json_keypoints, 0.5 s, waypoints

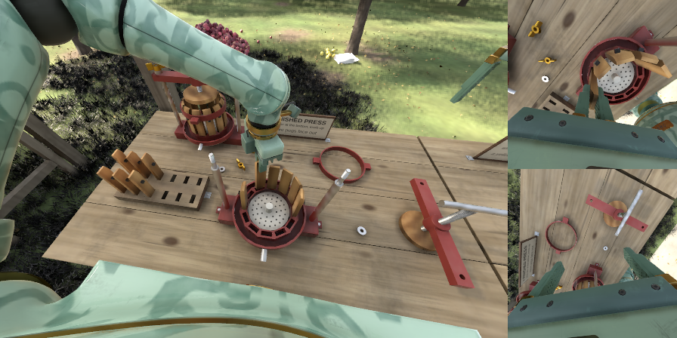R 470 -384 1172, 0 0 -100, -83 -56 0, 110. L 417 34 1002, 0 0 -100, -86 -51 0, 11. Base. Head 9 54. Camera 137 11 1368, 58 9 -81, 15 -99 0
{"right": {"points": [470.8, -384.5, 1292.2, 524.2, -347.3, 1172.2, 416.8, -420.6, 1172.2]}, "left": {"points": [416.9, 34.2, 1121.7, 403.8, 26.1, 1001.6, 430.6, 41.9, 1001.7]}, "base": [0.0, 0.0, 0.000], "head": [0.152, 0.941]}

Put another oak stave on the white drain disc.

{"right": {"points": [471.0, -384.4, 1292.1, 524.3, -347.3, 1172.0, 416.9, -420.6, 1172.1]}, "left": {"points": [416.7, 35.6, 1112.2, 409.3, 30.5, 992.1, 426.7, 40.6, 992.3]}, "head": [0.149, 0.942]}
